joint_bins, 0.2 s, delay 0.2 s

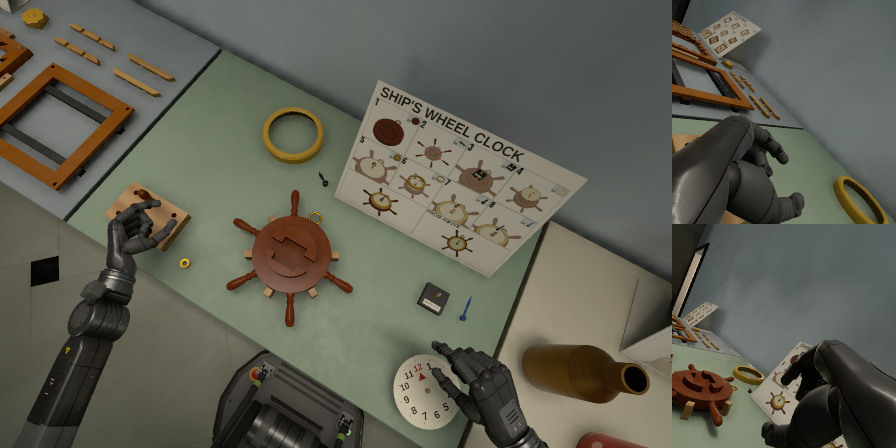R joints 40 73 -77 121 32 17 39, 354 -127 198, 23 70 -67, 52 49 70, 29, tips 15 16 124, 15 77 126, 6 44 74, -10 40 66, -22 39 60. L joints -34 13 27 110 -36 -2 135, 337 463 113, 93 -25 -27, -29 -95 -14, 22, tips 15 -21 124, 16 -73 125, 6 -43 74, -10 -41 66, -22 -39 59. Torso joints 378. Base. Camera 285 68 788, 30 11 -95, 49 -87 6

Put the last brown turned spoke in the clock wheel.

128 128 128 128 128 128 128 77 128 128 128 128 128 128 128 128 128 128 128 128 128 128 128 142 115 145 116 132 131 127 58 128 128 128 128 128 128 128 128 128 128 128 128 128 128 128 128 128 128 128
